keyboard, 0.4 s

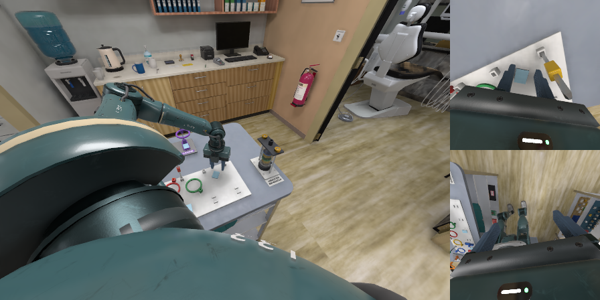R 388 186 -23, 0 100 0, 69 0 -72, 110. L -35 555 461, 0 100 -1, 97 0 -23, 40. Base. Head 46 44. Camera 595, 0 69 72, 100 0 0

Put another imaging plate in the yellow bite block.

L> a2 r1 s6
